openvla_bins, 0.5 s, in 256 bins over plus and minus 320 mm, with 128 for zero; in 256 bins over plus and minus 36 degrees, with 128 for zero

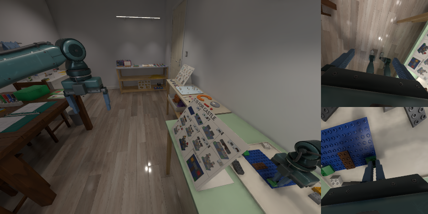R 517 326 469, -1 86 50, 12 50 -86, 9. L -274 5 434, 0 86 51, 98 -9 16, 110. Base. Camera 570, 0 -86 -51

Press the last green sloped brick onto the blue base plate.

129 130 128 127 128 129 0 128 128 128 128 128 128 255 128 128 128
